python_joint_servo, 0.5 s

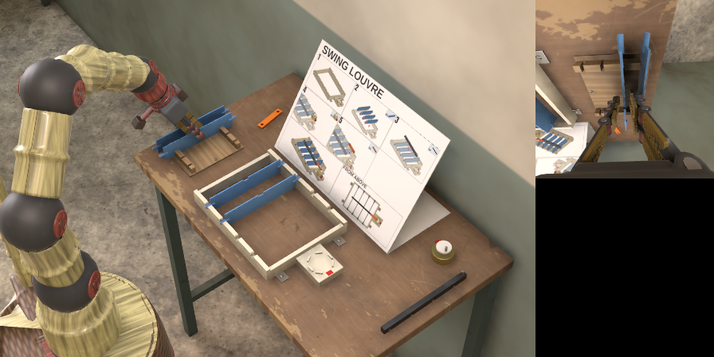R joints -48 -8 45 95 -33 31 66, 470 367 47, 43 6 -90, -14 99 0, 20. Torso joints 62. Base. Camera -43 -1093 1551, 29 61 -74, 88 -47 -4
arm.servo_j([-0.829, -0.144, 0.794, 1.660, -0.570, 0.542, 1.144])
arm.gripper.move(0.020)
torso.move(0.062)
base.move(0.000, 0.000, 0.000)

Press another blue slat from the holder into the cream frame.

arm.servo_j([-0.825, -0.132, 0.796, 1.653, -0.572, 0.537, 1.143])
arm.gripper.move(0.007)
